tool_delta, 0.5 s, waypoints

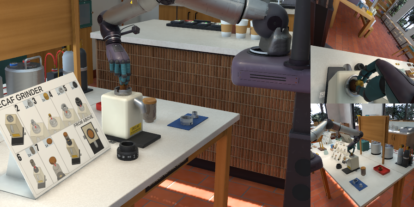R -116 456 1726, 0 100 1, 40 1 -92, 12, tips 15 32 124, 24 60 126, 6 59 125, -10 43 56, -22 42 51. Base. Camera 675, 0 30 95, 100 -1 0

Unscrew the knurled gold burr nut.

R500500500499500364488t501513496i499493498m500495498r500500500l500500500 B500500500
